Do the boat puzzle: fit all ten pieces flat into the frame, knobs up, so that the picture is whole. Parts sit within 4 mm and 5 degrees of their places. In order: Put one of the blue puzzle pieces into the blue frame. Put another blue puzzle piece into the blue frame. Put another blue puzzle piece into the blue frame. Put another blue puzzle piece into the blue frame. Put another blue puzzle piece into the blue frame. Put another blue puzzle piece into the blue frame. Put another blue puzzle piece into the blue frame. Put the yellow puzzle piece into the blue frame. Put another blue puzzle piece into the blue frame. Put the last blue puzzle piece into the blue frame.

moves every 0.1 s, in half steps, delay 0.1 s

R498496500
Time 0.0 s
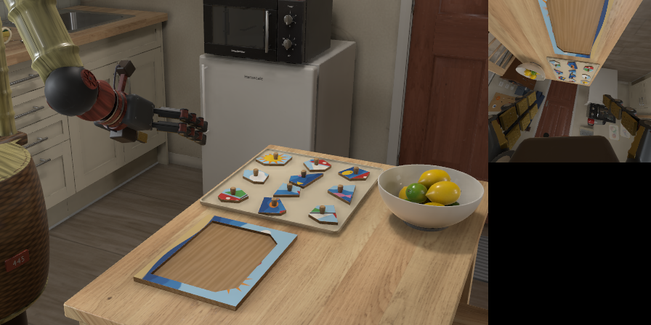C523 R467611544550553568414523546132e379495541

B499504505
B498513518
B496526535
B493538551
B490547563
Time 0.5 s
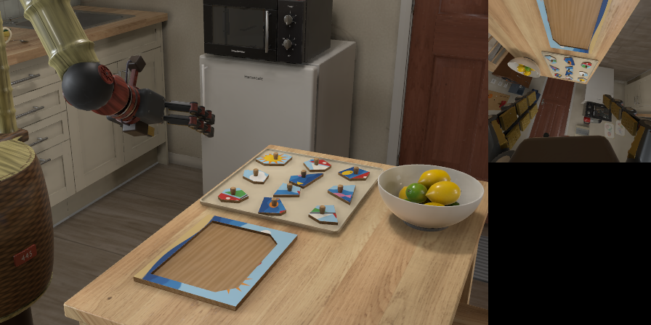C523 R471610557546553572411523540132e383495547

B489552570
B489553571
B490549567
B492542557
B494531543
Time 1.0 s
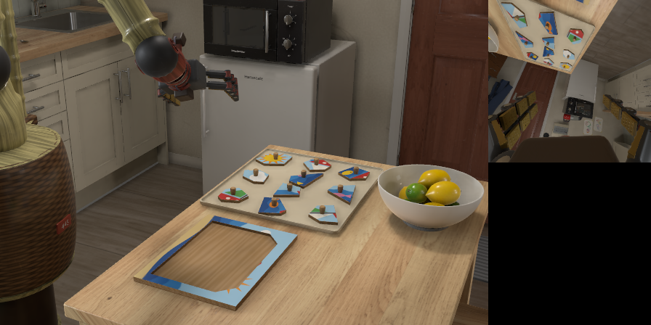C523 R480611615528554580404523518132e395495583

B496519525
hold
R497496492
hold
hold
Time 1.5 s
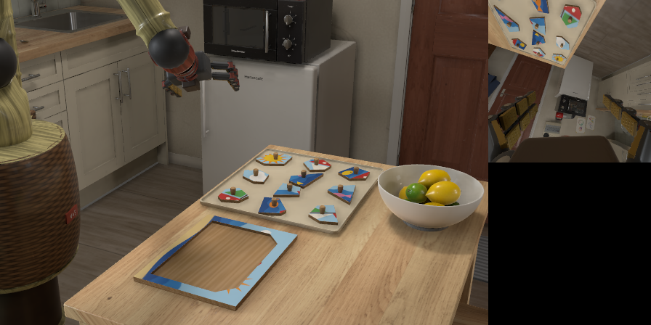C523 R479610629523553581403523512132e398495595

hold
hold
hold
hold
R508500497495492491460
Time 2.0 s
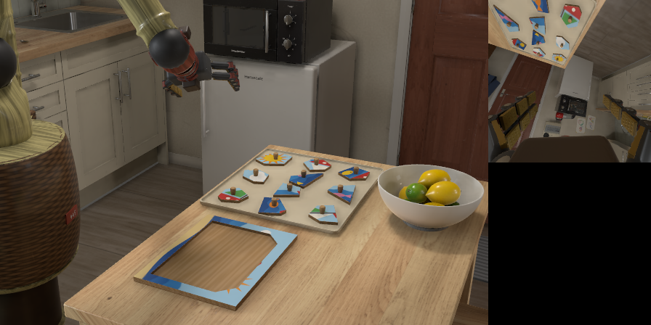C523 R479611630523553581403523512132e398495596

R521502499491484482460
R537506502486474473460
R546510506482468467500
R552512507478462461500
R556512509477458456500
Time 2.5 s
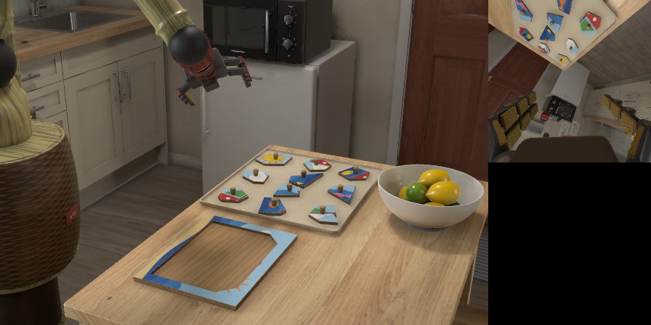C523 R488613630518558579409541490129e403497596

R557510511477456456460
R555510515478456457460
R555510515478456457460
R556510517479454455460
R555510519481454456460
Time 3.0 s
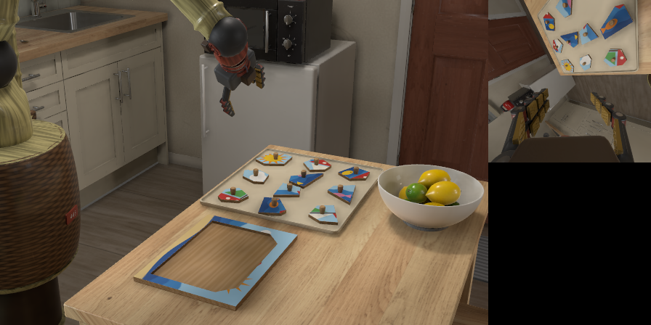C523 R502616633511568572443564448086e413503599

R554510521480454458460
R553510523480454458460
R552508525482452458462
R549510527481452460500
R550506530481452460500
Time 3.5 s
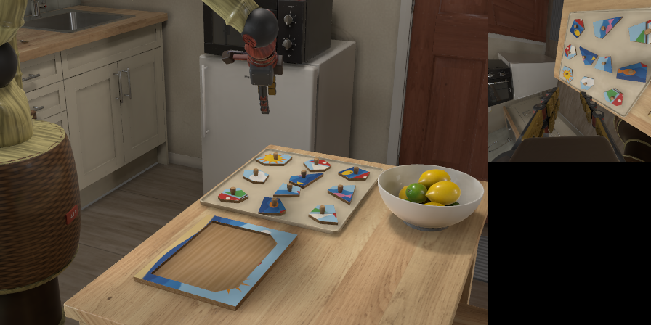C523 R517620640508577564495564423041e422509604

R548506534481452460500
R548506534481450460500
R546504535481448460500
R545504536483448461500
R543502540483450461500
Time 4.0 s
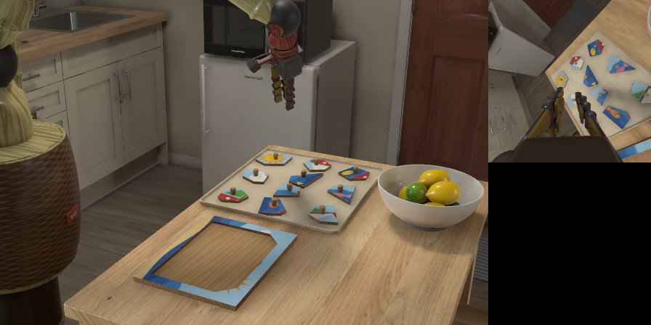C523 R530622648509584553549543424025e429514610

R540504541482450463500
R536500541481450465500
R532500539482452467500
R525498536485458471500
R519498531489466477500
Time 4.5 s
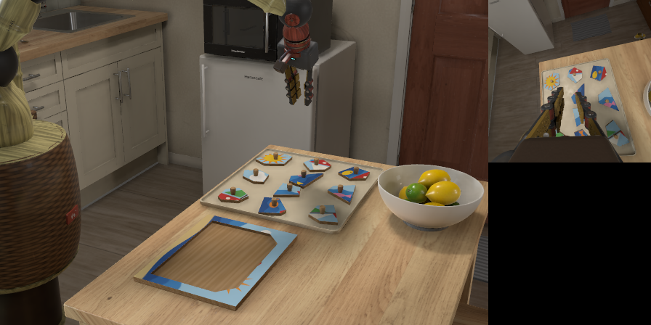C523 R540624659513589544586512450025e434519618

R510496520492476483500
R505496513494484489500
R499498506496492494500
hold
hold
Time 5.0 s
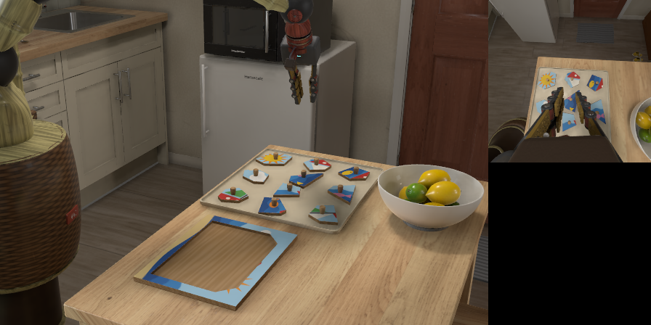C523 R543624663515590541594500465025e435521622

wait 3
R495492497
hold
R495492497
hold
hold
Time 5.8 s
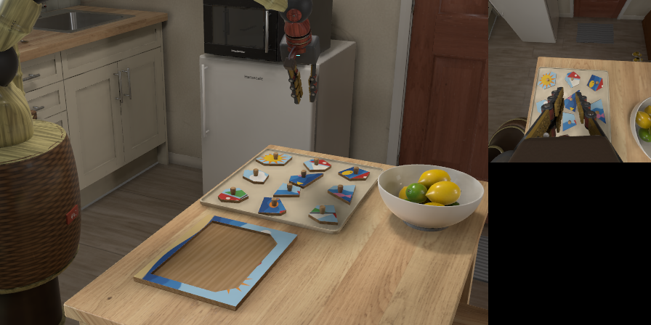C523 R542624663516590541593500464025e434520622

hold
R498500499
R496508498e513524501
R496522498e513536501
R496534498e513548501
R499544497e514554502
R497544496e513554501
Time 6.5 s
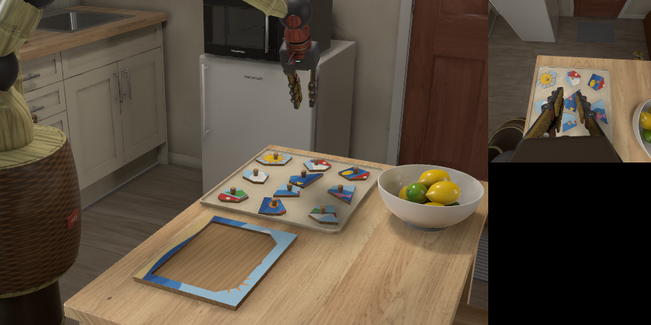C523 R542628663515590541593500464025e435525622

R496540498e513552501
R496532498e510548502
R496532498e510548502
R496532498e511548501
R496534498e513550501
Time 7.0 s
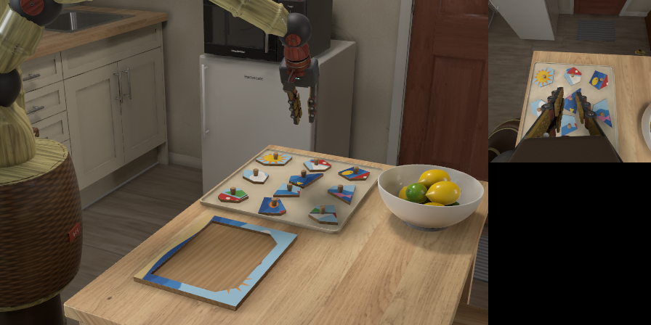C523 R542639663516590541593500464025e435535622

R498534499e513550501
R498532499e510548502
R498530499e510548502
R496532498e510548502
R496532498e511548501
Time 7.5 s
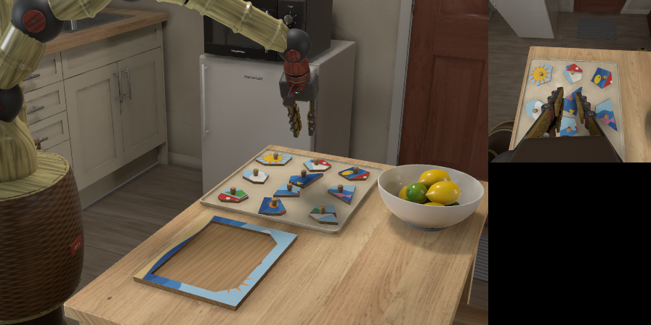C523 R542648663516590541593500464025e435544622

R496530498e511546501
R496530498e511546501
R496532498e511546501
R498532499e511546501
R498528499e511544501
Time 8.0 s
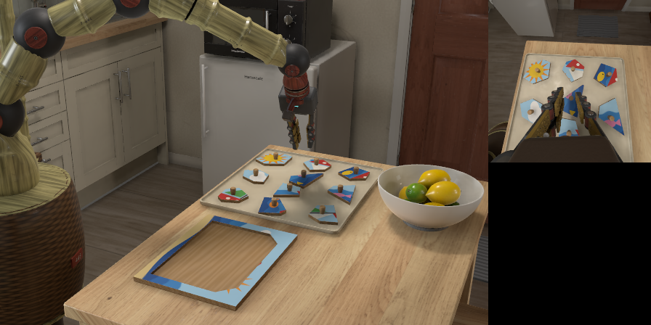C523 R542657663515590541593500464025e435553622

R498528499e511544501
R496528498e511544501
R497530496e511544501
R497528496e508544502
R498524499e508544502
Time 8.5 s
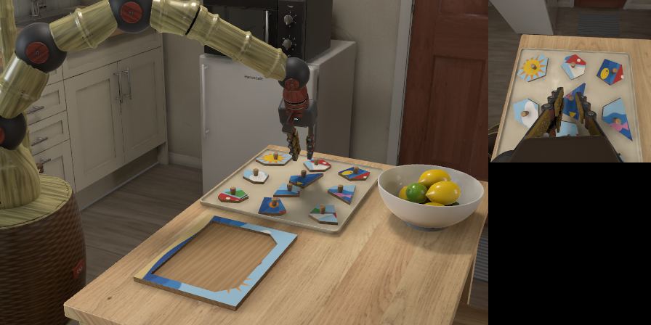C523 R542666663515590541593500464025e435562622

R498518499e508542502
R498506499
hold
hold
hold
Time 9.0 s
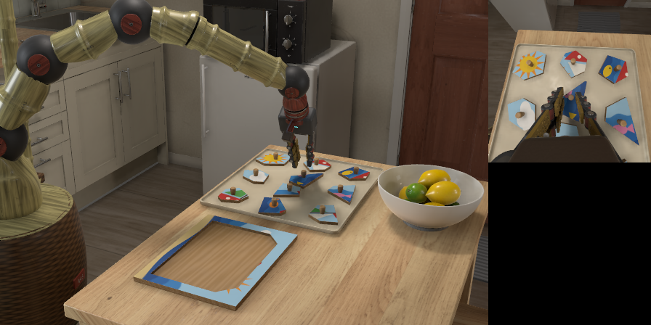C523 R542670663516590541593500464025e435567622

hold
hold
R503504504
R507514508500498500500
R506522507
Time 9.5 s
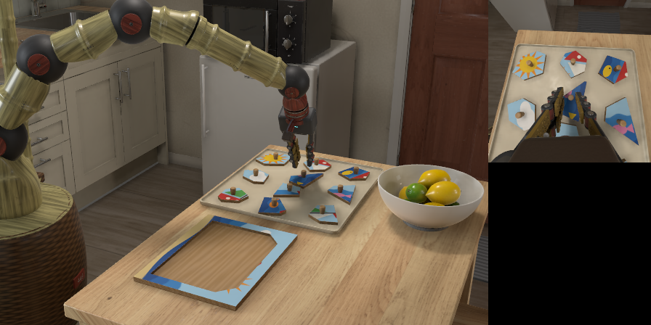C523 R543670663516590541593500464025e435567622

R501522503
R498518499
R496514498
R496512498
R498508499500500500474
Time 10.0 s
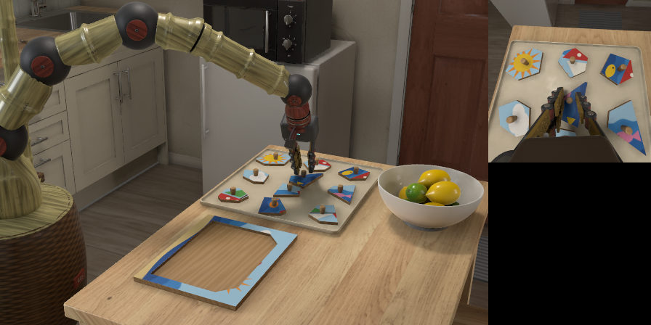C523 R544676664515590541594500465025e438571623

R498504499
R498500499
hold
hold
hold
hold
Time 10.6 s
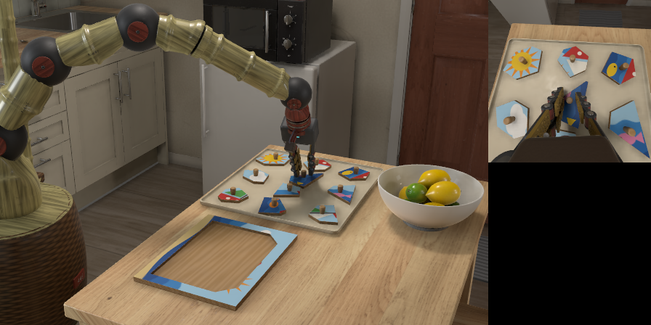C523 R544678664515590541594500465025e438572623

hold
hold
hold
hold
hold
